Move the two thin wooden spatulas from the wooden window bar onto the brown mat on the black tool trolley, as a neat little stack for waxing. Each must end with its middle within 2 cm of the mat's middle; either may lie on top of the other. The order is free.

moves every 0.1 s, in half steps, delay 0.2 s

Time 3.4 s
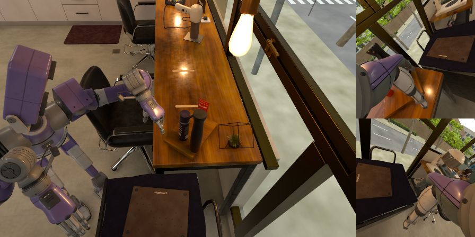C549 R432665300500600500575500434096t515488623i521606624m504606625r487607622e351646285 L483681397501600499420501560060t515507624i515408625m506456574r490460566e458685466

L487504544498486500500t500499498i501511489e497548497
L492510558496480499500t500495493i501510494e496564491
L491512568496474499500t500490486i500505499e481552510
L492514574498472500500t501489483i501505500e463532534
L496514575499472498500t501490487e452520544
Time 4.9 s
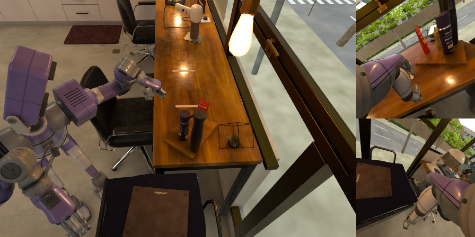C549 R432665300500600500575500434096t515488623i521606624m504606625r487607622e351646285 L481692448511599489401510492018t517476607i517430608m506456574r490460566e425706490

L515526574495462497500e438490524
L515524572495464497500e446490519
L517524572495462497500e462494511
L519522571495462497500e478502505
L519518571495464497500
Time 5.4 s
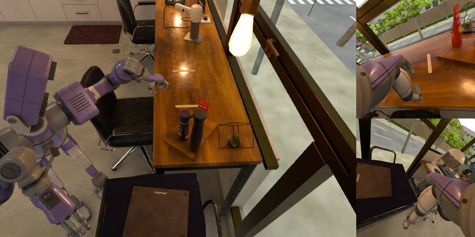C549 R432665300500600500575500434096t515488623i521606624m504606625r487607622e351646285 L486699470518598489411511456018t517476606i517430608m506456575r490460566e409706496

L521510573495464497500
L521504571495464495500
L523500574495462495500
L525500574495462497500
L525500572495462497500
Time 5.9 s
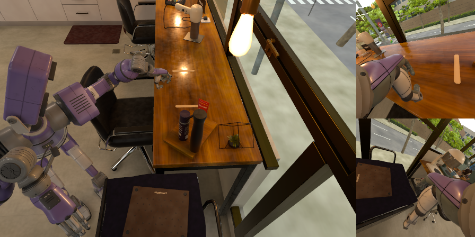C549 R432665300500600500575500434096t515488623i521606624m504606625r487607622e351646285 L491703489524597490431510428018t517476606i517430608m506456575r490460566e407706497

L527500575495462497500
L530500578495464497500e525480500
L532500580495464497500e527474500
L533500582497462497500
L538500588497462497500
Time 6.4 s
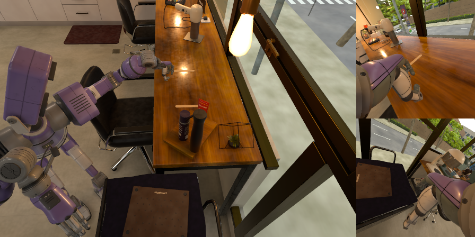C549 R432665300500600500575500434096t515488623i521606624m504606625r487607622e351646285 L498703507529595493457506410018t517476606i517430608m506456575r490460566e413702496

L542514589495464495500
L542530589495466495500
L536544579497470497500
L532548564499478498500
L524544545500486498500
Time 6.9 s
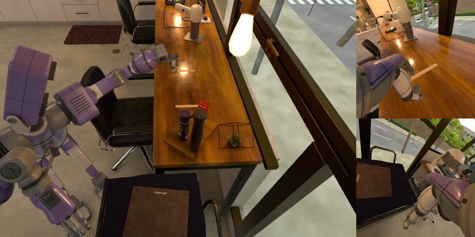C549 R432665300500600500575500434096t515488623i521606624m504606625r487607622e351646285 L508706533533594498492501400018t517476606i517430608m506456575r490460566e424695494

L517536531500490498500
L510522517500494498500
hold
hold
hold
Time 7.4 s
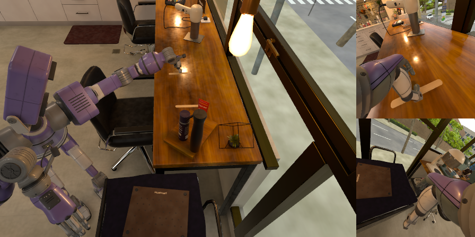C549 R432665300500600500575500434096t515488623i521606624m504606625r487607622e351646285 L514716544534594502505500400018t517476606i517430608m506456575r490460566e431692491

L484504482500498500500
L469506466500496500500
L465510460500494500500
L469514466500494500500
L476516473498494500500
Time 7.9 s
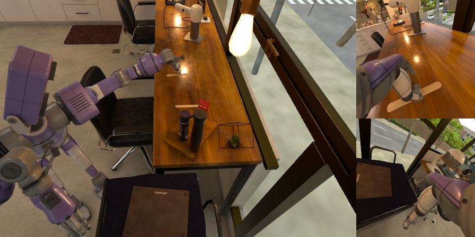C549 R432665300500600500575500434096t515488623i521606624m504606625r487607622e351646285 L511717541534594503507500400018t517476606i517430608m506456575r490460566e427695493

L483514479498494500500
L490510489
L497508497
L500504500
L500504500500500502500
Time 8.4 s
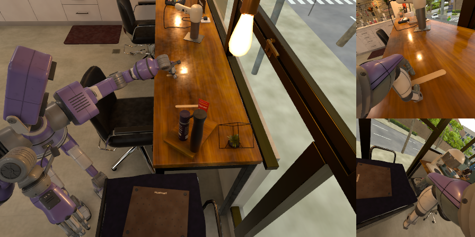C549 R432665300500600500575500434096t515488623i521606624m504606625r487607622e351646285 L505720534535594504512500401018t517476606i517430608m506456575r490460566e421701494

hold
Li499500500
hold
L500508500
L500510500
L500500500
hold
Lt499501501
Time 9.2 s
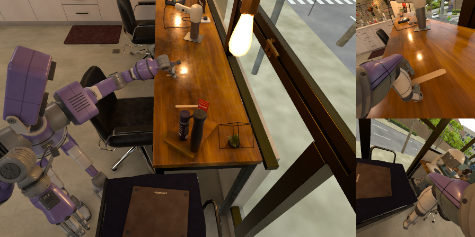C549 R432665300500600500575500434096t515488623i521606624m504606625r487607622e351646285 L505720534534594504512500401017t517475606i517430607m506456575r490460566e421701494

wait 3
L502504500
Lt500498500i500503500
L500506502t501495500i501505500
hold
Li501505500
Li500505500
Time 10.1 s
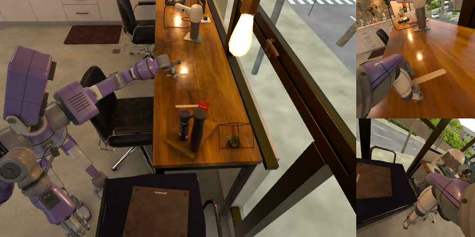C549 R432665300500600500575500434096t515488623i521606624m504606625r487607622e351646285 L505720534534594504512500401015t517475606i517432608m506456574r490460566e422701494

Li500505500
Lt499498500i500505500
Lt499497500i500505500
Lt500496500i501505500
L500504500t500498500i500501500
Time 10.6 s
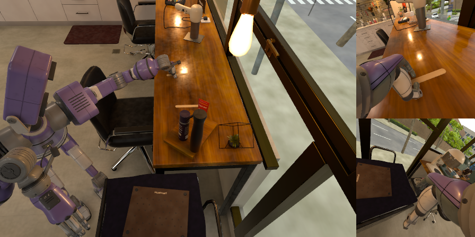C549 R432665300500600500575500434096t515488623i521606624m504606625r487607622e351646285 L505720534534594504512500401008t518471606i518439608m506456574r490460566e421701494

Lt500498499i501503498m500500499r500500499
Lt500495497i501506496m500500497r500500497
Lt500493497i501508496
L501496502m500500497r500500497
L500486502m500500497r500500497
L500478500t500495497i502507497m500500497
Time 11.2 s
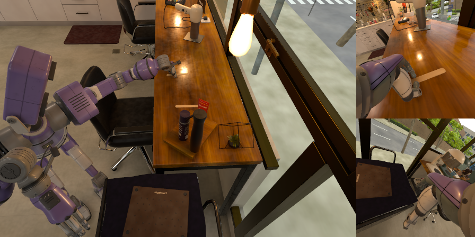C549 R432665300500600500575500434096t515488623i521606624m504606625r487607622e351646285 L505720534534594504512500401006t518469607i518440608m506456572r490460563e421701494

L500474498t500497498i501505498m500500497r500500497
L500474500t500498498i501504498m500500497r500499497
L500474500m500500497
L500484500t499498498m500500497
Lr500499499
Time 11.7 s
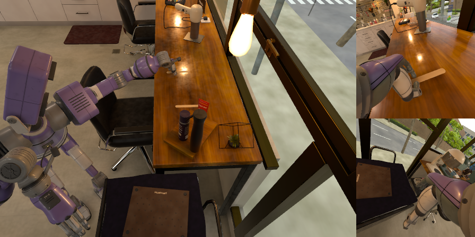C549 R432665300500600500575500434096t515488623i521606624m504606625r487607622e351646285 L505714534534594504512500401006t518469607i518440608m506456567r490459559e423699494

hold
hold
L496478483500504500500
L489456462500510500500
L482440440498518500500
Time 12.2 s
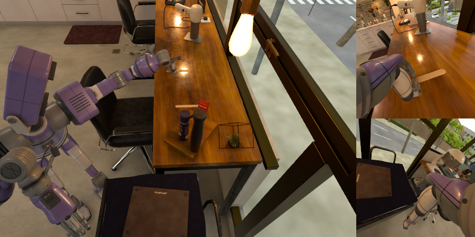C549 R432665300500600500575500434096t515488623i521606624m504606625r487607622e351646285 L505713534534594504512500401006t518468607i518440608m506456565r490458558e424698494

L476440422498526500500t500497498e484502506
L473458409498532500500i501506497m500499499r500499499
L470480404498536500500t500496497
L472492404498540500500t500495497i501507496
L476498407498540500500t500494496i501508495m500500499r500500499e470516505
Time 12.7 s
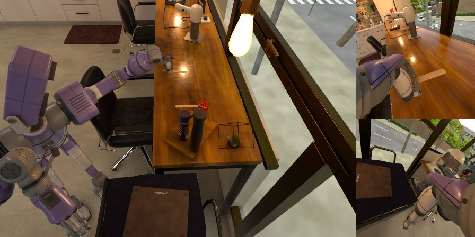C549 R432665300500600500575500434096t515488623i521606624m504606625r487607622e351646285 L499699514535594496490500401006t518468607i519440608m506456564r490457557e420699495

L479502412496540499500e459496515
L479502412496542499500e454480519
L478500414496542499500e454476519
L482500417496540499500e466478514
L482502417496540499500e478492507
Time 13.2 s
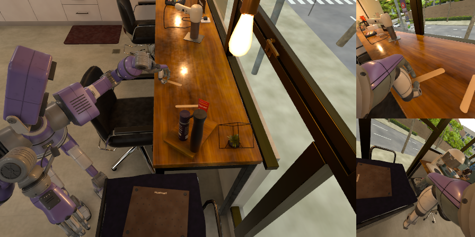C549 R432665300500600500575500434096t515488623i521606624m504606625r487607622e351646285 L494699493533593484458499409006t518468607i518440608m506455563r490457556e411701497

L484502418496542499500e492504500
L485500420496542499500
L485500420496540499500
L486500416496540499500
L488500417498540500500
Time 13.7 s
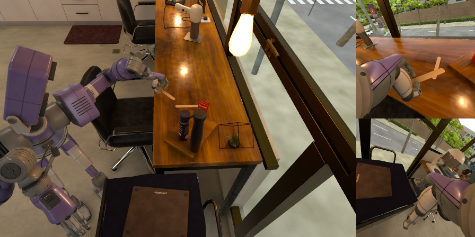C549 R432665300500600500575500434096t515488623i521606624m504606625r487607622e351646285 L488699468525592471426499433006t518468607i518440608m506455563r490457556e406700499

L490500417498540500500
L490500415496540499500
L489500411496540499500
L490500409499540498500e525486498
L491500403499540498500e539488491
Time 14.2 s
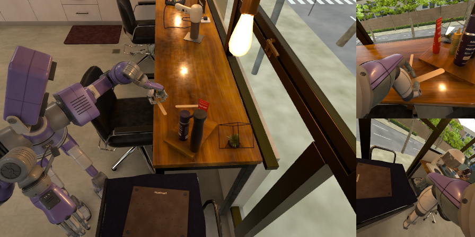C549 R432665300500600500575500434096t515488623i521606624m504606625r487607622e351646285 L484699446513592462407498463006t518468607i518440608m506455563r490457556e411701497

L493500397498540500500
L495500389496538499500t499495497i501507497
L495500387496534499500t499494496i501508496
L495500387498524500500
L498500384498516500500i502508496
